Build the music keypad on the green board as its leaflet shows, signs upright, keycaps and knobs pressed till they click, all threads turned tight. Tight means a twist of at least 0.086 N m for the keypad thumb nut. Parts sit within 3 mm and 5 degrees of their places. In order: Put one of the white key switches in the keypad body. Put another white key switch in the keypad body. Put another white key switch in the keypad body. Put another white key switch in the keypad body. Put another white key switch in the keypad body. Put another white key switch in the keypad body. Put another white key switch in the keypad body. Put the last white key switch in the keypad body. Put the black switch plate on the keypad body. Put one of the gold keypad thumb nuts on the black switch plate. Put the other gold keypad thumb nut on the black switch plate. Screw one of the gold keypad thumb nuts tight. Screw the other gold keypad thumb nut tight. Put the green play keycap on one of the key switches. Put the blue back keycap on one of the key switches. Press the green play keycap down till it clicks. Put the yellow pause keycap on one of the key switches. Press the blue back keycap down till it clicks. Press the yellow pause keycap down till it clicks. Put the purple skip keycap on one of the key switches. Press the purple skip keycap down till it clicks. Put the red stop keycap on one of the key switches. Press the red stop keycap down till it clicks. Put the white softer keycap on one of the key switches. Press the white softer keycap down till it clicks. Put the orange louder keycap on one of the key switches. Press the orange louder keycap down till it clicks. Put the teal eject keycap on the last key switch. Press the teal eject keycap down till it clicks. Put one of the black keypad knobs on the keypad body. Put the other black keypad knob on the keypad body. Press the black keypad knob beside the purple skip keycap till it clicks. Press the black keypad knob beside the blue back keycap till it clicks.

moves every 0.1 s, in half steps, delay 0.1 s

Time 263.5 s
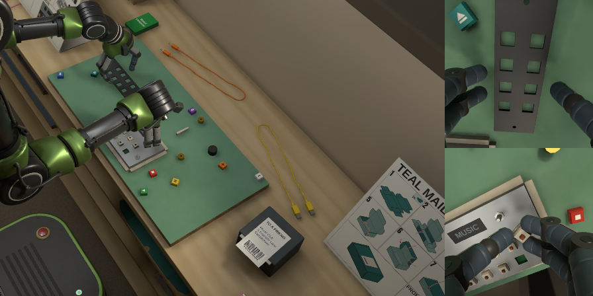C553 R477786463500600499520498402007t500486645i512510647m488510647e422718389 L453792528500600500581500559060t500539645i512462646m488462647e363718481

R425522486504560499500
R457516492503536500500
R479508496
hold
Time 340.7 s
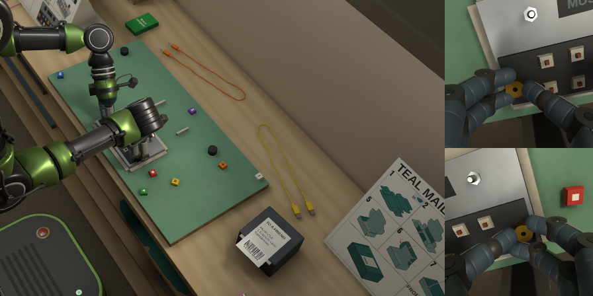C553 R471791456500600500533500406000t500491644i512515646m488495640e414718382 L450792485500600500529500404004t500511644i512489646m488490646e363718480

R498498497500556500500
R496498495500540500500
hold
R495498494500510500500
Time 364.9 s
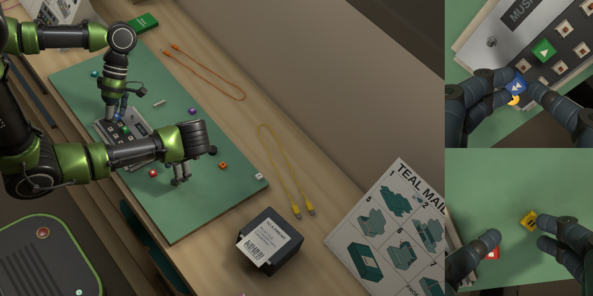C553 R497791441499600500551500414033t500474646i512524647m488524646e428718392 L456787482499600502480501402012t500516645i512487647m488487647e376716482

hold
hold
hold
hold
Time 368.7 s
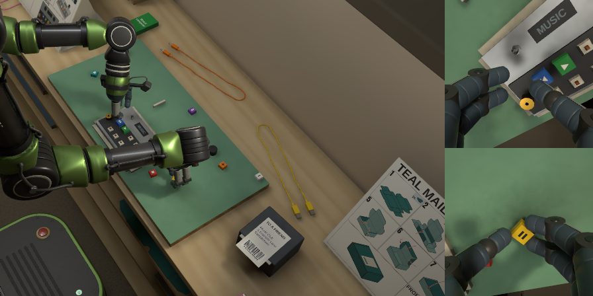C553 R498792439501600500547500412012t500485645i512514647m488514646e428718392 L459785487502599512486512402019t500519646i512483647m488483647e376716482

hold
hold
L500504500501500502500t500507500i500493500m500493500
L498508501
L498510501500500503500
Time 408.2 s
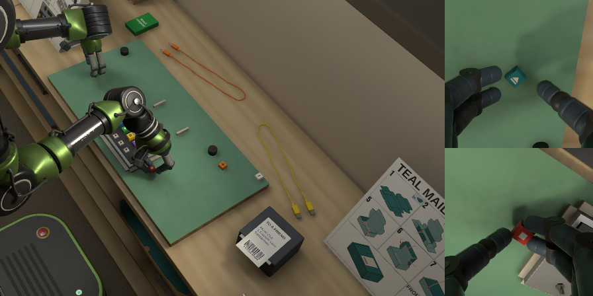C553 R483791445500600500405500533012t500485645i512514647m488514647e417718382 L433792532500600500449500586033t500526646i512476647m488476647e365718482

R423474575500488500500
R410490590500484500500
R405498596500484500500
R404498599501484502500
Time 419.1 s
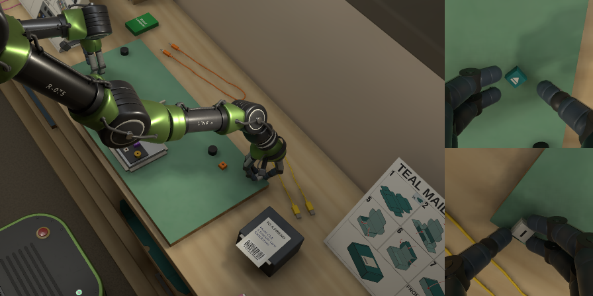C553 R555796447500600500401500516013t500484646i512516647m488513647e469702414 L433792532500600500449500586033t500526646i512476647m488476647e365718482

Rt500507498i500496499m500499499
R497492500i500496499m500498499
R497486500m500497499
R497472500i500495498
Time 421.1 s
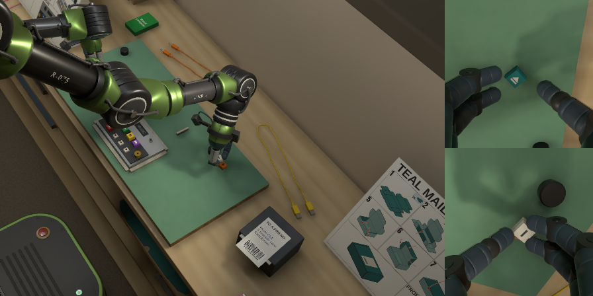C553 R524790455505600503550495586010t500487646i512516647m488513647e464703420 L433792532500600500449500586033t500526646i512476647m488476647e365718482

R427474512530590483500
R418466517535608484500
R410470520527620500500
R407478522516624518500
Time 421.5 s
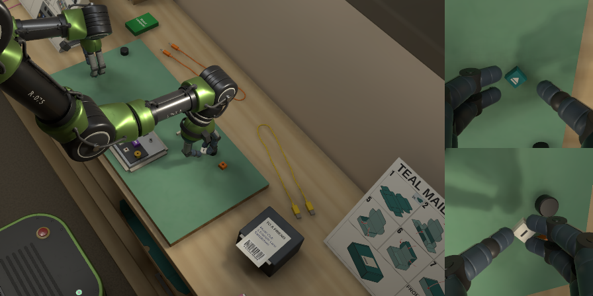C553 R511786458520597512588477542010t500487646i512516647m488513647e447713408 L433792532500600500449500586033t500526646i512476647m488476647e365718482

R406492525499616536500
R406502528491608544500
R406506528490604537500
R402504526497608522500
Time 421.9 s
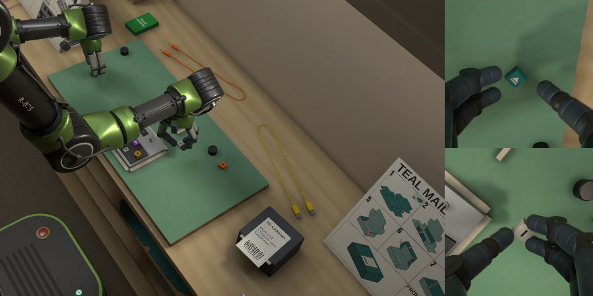C553 R497785462507600502599494486010t500487646i512516647m488513647e444714406 L433792532500600500449500586033t500526646i512476647m488476647e365718482

R398500524502614509500
R394498525504616502500
R394496525506616501500
R395498526506616501500
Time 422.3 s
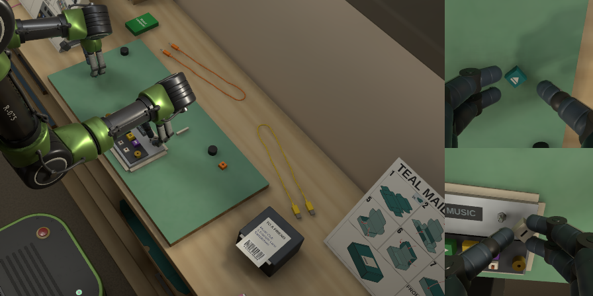C553 R480786466501600498570498429010t500487646i512516647m488513647e431718398 L433792532500600500449500586033t500526646i512476647m488476647e365718482

R398500527504614499500
R402500526503610500500
R415504523504594499500
R432512519506574498500
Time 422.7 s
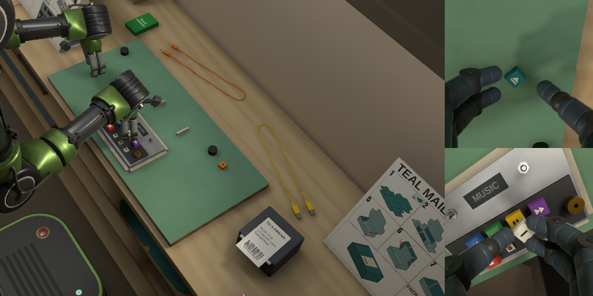C553 R462786470500600498505498400010t500487646i512516647m488513647e417718382 L433792532500600500449500586033t500526646i512476647m488476647e365718482

R454514512504546499500
R476510505504524499500
R491504502
hold
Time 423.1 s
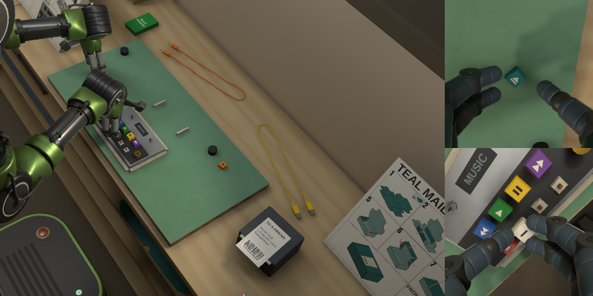C553 R456788472500600500485500401010t500487646i512516647m488513647e416718378 L433792532500600500449500586033t500526646i512476647m488476647e365718482

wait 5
R499500498
hold
hold
hold
R496500498500496500500
R494504499500490500500
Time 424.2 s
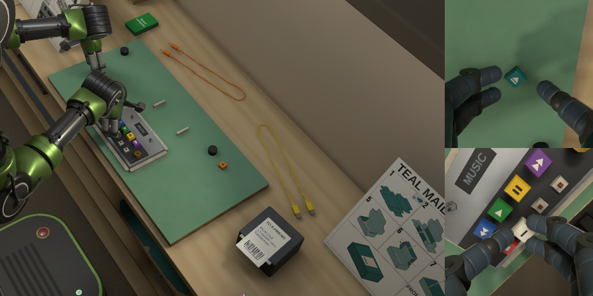C553 R456788472500600500485500401010t500487646i512516647m488513647e416718378 L433792532500600500449500586033t500526646i512476647m488476647e365718482

R494506499500488500500
R497508500
R497506500
R499508498
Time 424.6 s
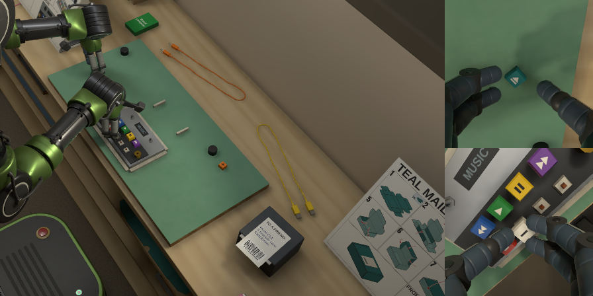C553 R456789472500600500490500401010t500487646i512516647m488513647e416718378 L433792532500600500449500586033t500526646i512476647m488476647e365718482

R497508500
R497498500
Rt500504499m500495498
hold
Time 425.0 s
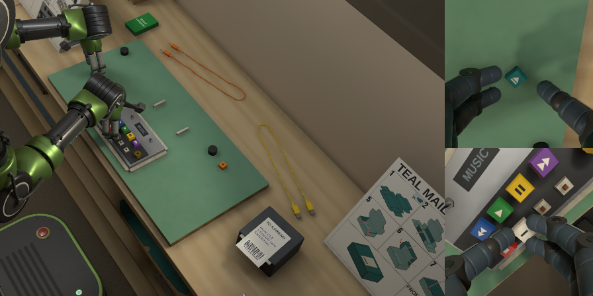C553 R456790472500600500490500401010t500487646i512515647m488513646e416718378 L433792532500600500449500586033t500526646i512476647m488476647e365718482

hold
hold
hold
R497494500
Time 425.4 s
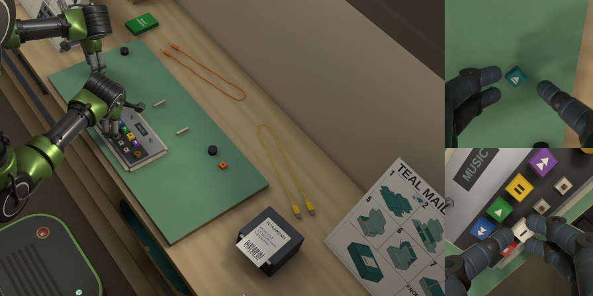C553 R456789472500600500490500401010t500487646i512515647m488512646e416718378 L433792532500600500449500586033t500526646i512476647m488476647e365718482

R497492500
hold
hold
Rm500497499
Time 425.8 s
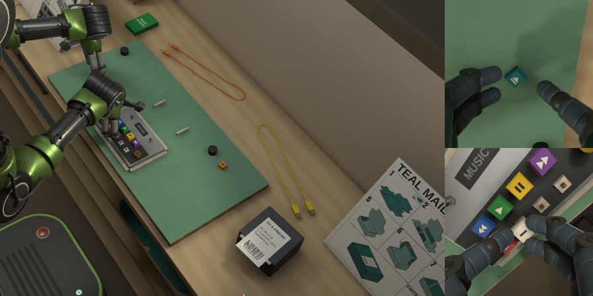C553 R456789472500600500490500400010t500487646i512515647m488512646e416718378 L433792532500600500449500586033t500526646i512476647m488476647e365718482

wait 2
R500500500499496496500
R498500501498492491500
R498502501500492490500m500498499
R497506500t500504498i500495498
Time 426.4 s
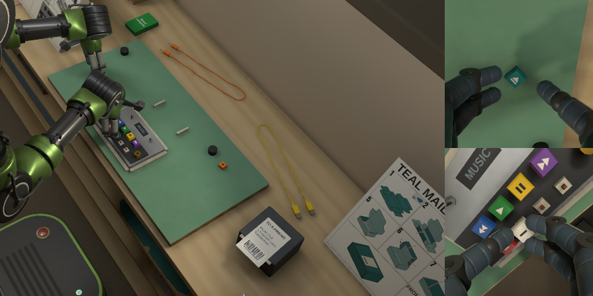C553 R456789472502600500492500400010t500487646i512515647m488512646e416718378 L433792532500600500449500586033t500526646i512476647m488476647e365718482

R499508498
R498512497t500504499i500494498
R497510500500498500500
R497498500500500500500
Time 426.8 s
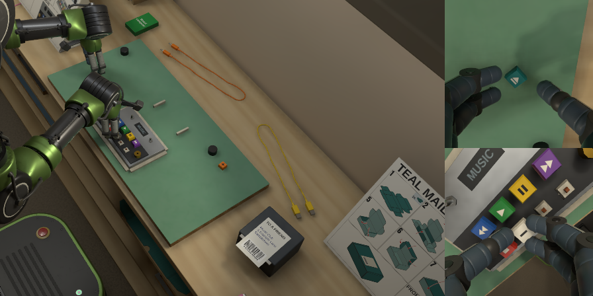C553 R456790472505600500494501400010t500487646i512515647m488512646e416718378 L433792532500600500449500586033t500526646i512476647m488476647e365718482

hold
hold
hold
hold
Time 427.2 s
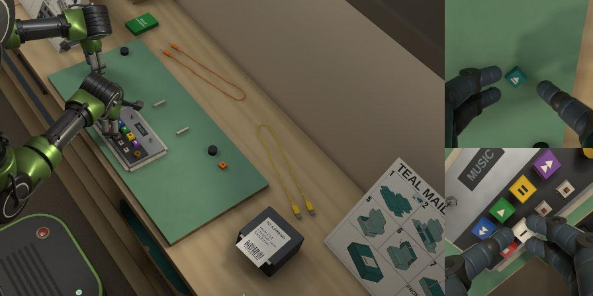C553 R456790472505600500494501400010t500487646i512515647m488512646e416718378 L433792532500600500449500586033t500526646i512476647m488476647e365718482

hold
R496496498500498500500t500505498
R497494500
R497494500i500493497
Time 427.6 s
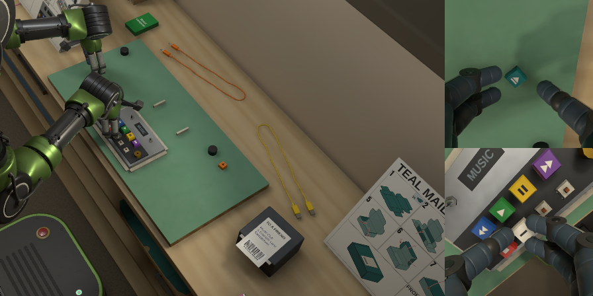C553 R456789472505600500494501400010t500487646i512515647m488512646e416718378 L433792532500600500449500586033t500526646i512476647m488476647e365718482

hold
Ri500494498
Rt500504499i500495499m500498500
hold
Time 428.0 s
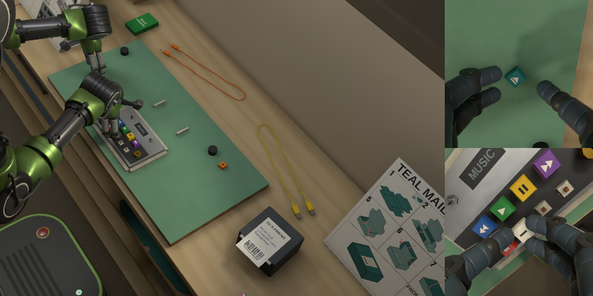C553 R456789473505600500495500400010t500487646i512515647m488512646e416718378 L433792532500600500449500586033t500526646i512476647m488476647e365718482

Ri500494498
Rt500504498
R494498499
R494500499502502499500
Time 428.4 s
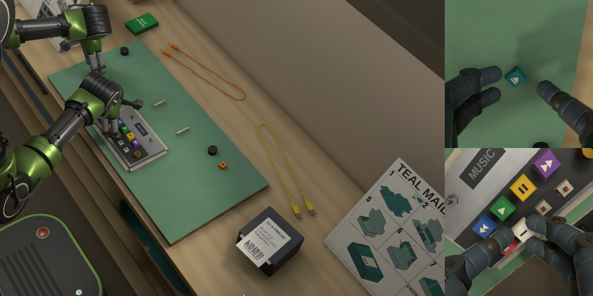C553 R456789473505600500495501400010t500487646i512515647m488513646e416718378 L433792532500600500449500586033t500526646i512476647m488476647e365718482

R494504499
R496508498t500504499m500497499
R496512498t500505499i500493498
R496498498i500493497
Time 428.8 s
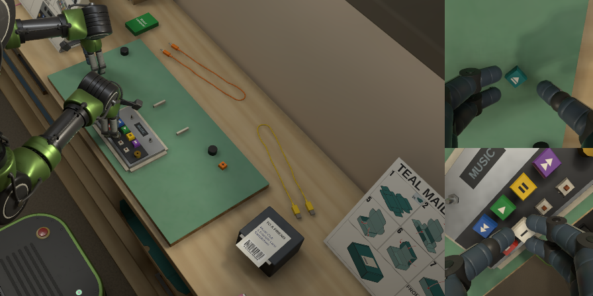C553 R456789473506600501494502400009t500488645i512515647m488513647e416718377 L433792532500600500449500586033t500526646i512476647m488476647e365718482

Rt500504499m500496498
Ri500493498m500498499
Rt500503499i500496499
R500498500t500503499
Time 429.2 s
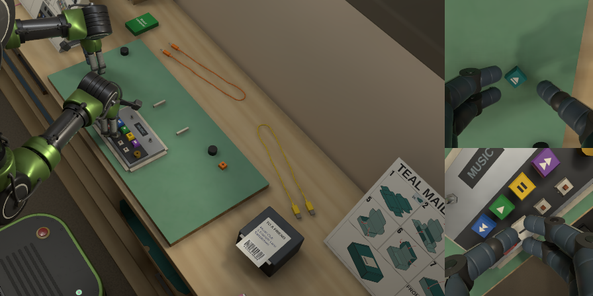C553 R455789472505600501494501400003t500491645i512513646m488510645e416718377 L433792532500600500449500586033t500526646i512476647m488476647e365718482

hold
R499498498t500501499i500497499
R497496500t500499500
hold
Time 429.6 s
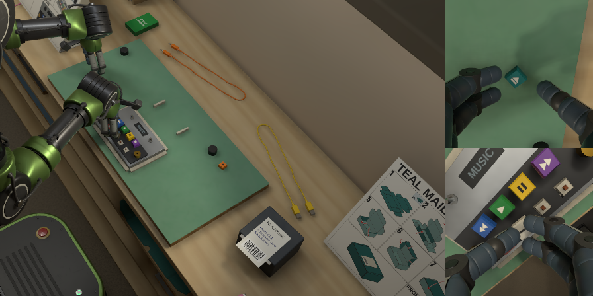C553 R455789472505600501494501400002t500493644i512513646m488510645e416718377 L433792532500600500449500586033t500526646i512476647m488476647e365718482

Ri500498499m500500501
hold
R499498498t500501500i500497499
Rm500499500
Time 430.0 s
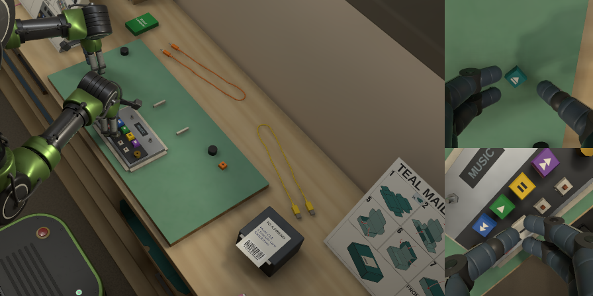C553 R455788472505600501494501400003t500492644i512513646m488510646e416718377 L433792532500600500449500586033t500526646i512476647m488476647e365718482

Rt500502499i500496499m500499499
hold
Rt500499500i500498499m500500499
R514490495500500497500m500501500
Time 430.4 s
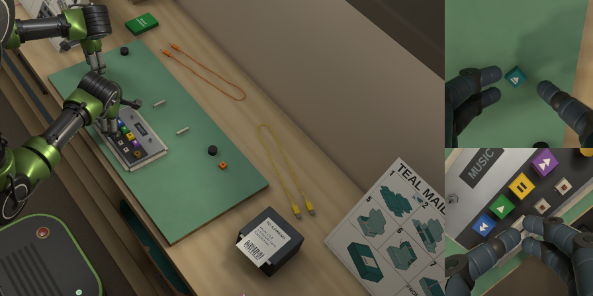C553 R455788472505600501494501400000t500493643i512512646m488509645e416717377 L433792532500600500449500586033t500526646i512476647m488476647e365718482

R536478491501500494500
R567474482498500491500t500500501i500499500
R558482484500500493500t500501500i500499500m500499500
Rt500502501i500498501m500498501
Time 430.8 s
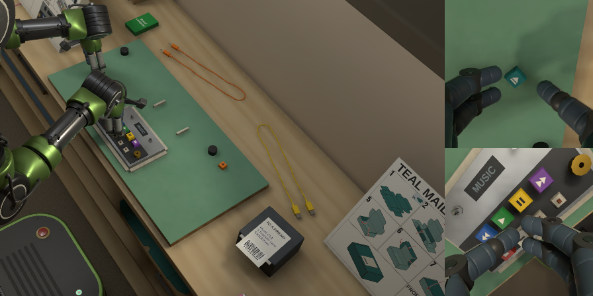C553 R462785471509600501494501400001t500492644i512510646m488510645e415718378 L433792532500600500449500586033t500526646i512476647m488476647e365718482

Rt500502501i500497501
Rt500502501i500497501m500497501
Ri500496500m500496500
R499500498i500499500m500499500
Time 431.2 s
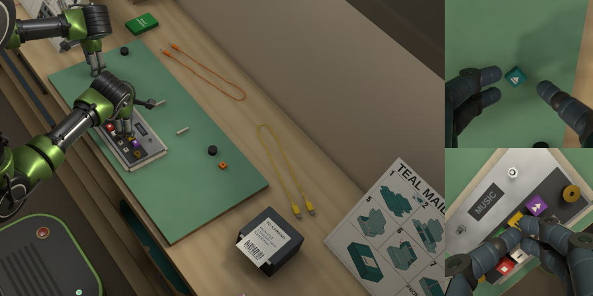C553 R465785470510600501494501400000t500494645i512508647m488507647e415718378 L433792532500600500449500586033t500526646i512476647m488476647e365718482

R505500496t500505498i500496498m500497498
R509500496
R512500496m500497499
R512502496500500497500t500502499i500499500m500499500
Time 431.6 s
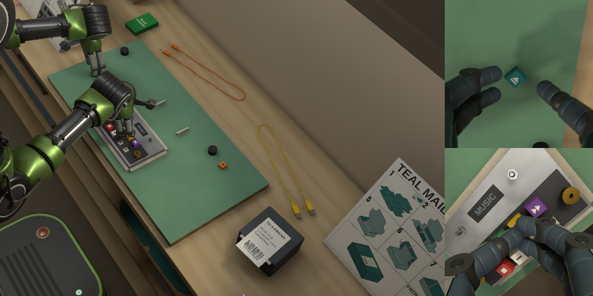C553 R466785470510600501494501400000t500496645i512506646m488506646e415718378 L433792532500600500449500586033t500526646i512476647m488476647e365718482

R512502496
R514500495
R514500495
R514500495500500497500
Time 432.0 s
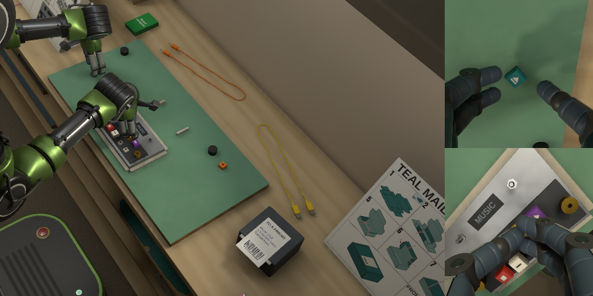C553 R469785469511599501494502400000t500496645i512506646m488506646e415718379 L433792532500600500449500586033t500526646i512476647m488476647e365718482

R512502496
R512500496
R512500496499500498500
R511500494
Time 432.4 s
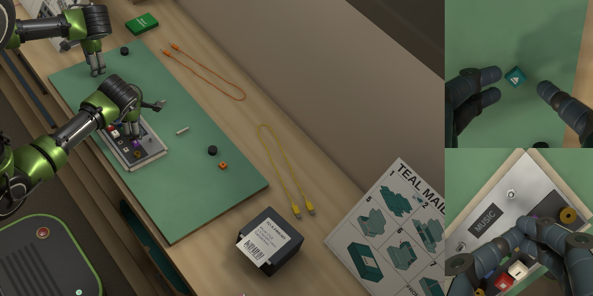C553 R471786469512599501494502400000t500496645i512506646m488506646e415718380 L433792532500600500449500586033t500526646i512476647m488476647e365718482

R511502494500500497500
R514502495
R514502495500500497500
R514500495
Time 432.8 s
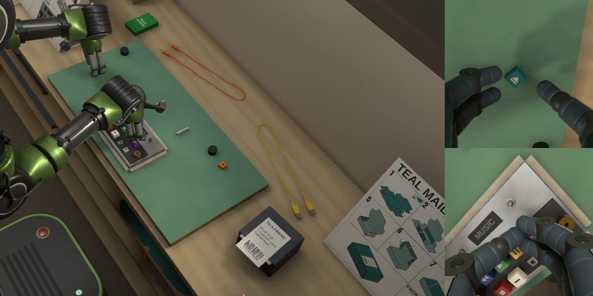C553 R473786468513599501494502400000t500496645i512506646m488506646e415718380 L433792532500600500449500586033t500526646i512476647m488476647e365718482

R512500496
R512500496500500497500
R512502496
R512502496
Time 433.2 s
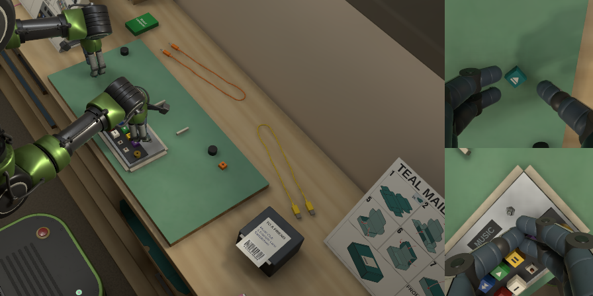C553 R476786467514599501494502400000t500496645i512506646m488506646e415718381 L433792532500600500449500586033t500526646i512476647m488476647e365718482

R514500495499500498500
R512500496
R512500496500500497500
R512500496
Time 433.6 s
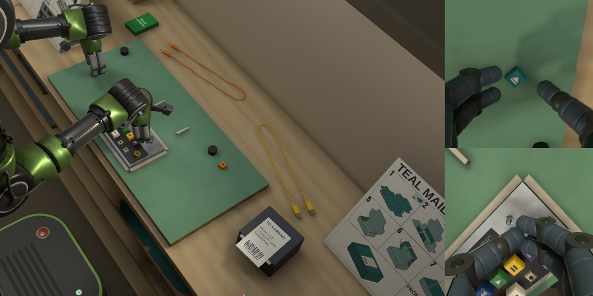C553 R478787467515599500494501400000t500496645i512506646m488506646e416718382 L433792532500600500449500586033t500526646i512476647m488476647e365718482

R514500495500500497500
R514502495
R512502496
R512502496500500497500
